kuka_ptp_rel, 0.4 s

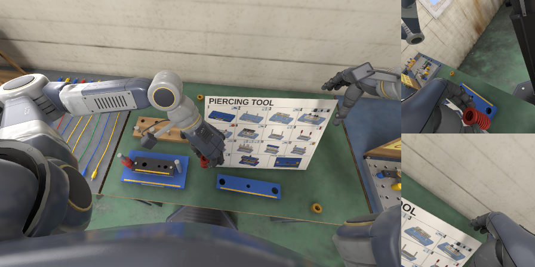R joints 70 63 -54 120 59 -101 27, 432 -301 325, 0 0 -100, 100 0 0, 96, tips 15 -12 123, 21 106 124, 4 106 125, -13 107 122, -28 104 102. L joints 40 74 -93 119 98 -66 -43, 270 18 212, 1 -1 -100, 45 89 0, 23, tips 15 -26 125, 24 -64 126, 7 -63 126, -10 -42 56, -22 -42 51. Torso joints 711. Base. Head 8 62. Camera 97 8 693, 46 7 -88, 14 -99 0

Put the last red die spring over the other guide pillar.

R: PTP_REL {A1 0.00, A2 -0.08, A3 -0.09, A4 -0.14, A5 -0.10, A6 0.11, A7 -0.12}
L: PTP_REL {A1 18.20, A2 0.15, A3 0.17, A4 2.31, A5 7.86, A6 -9.22, A7 -16.86}
L: GRIP(8.3)
